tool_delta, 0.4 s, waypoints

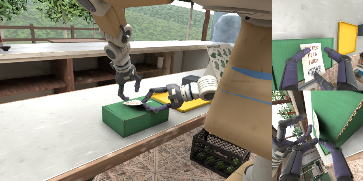R 47 282 685, -87 38 30, 27 90 -35, 0, tips 0 -5 145, 0 7 146. L -7 271 754, 22 84 50, 68 -50 54, 38, tips 0 26 147, 0 -28 147. Base. Camera 1183, 1 32 95, 100 -4 0

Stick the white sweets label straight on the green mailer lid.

R499505499499500500500t500510495i500487494 L495485523499501501482t500490500i500510500 B500500500
